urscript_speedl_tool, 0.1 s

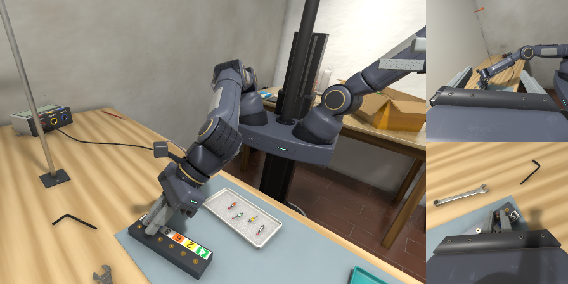R -103 357 325, -57 76 -30, -46 0 89, 14. L 339 16 421, -95 7 30, 30 32 90, 110. Camera 405, 3 45 89, 100 -7 0

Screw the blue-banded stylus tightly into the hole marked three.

speedl(in_tool([0.001, 0.010, 0.000, 0.82, -0.02, -0.95]), a=5) # right
rq_move(222) # right
speedl(in_tool([0.000, 0.000, 0.000, 0.00, 0.00, 0.00]), a=5) # left
rq_move(0) # left
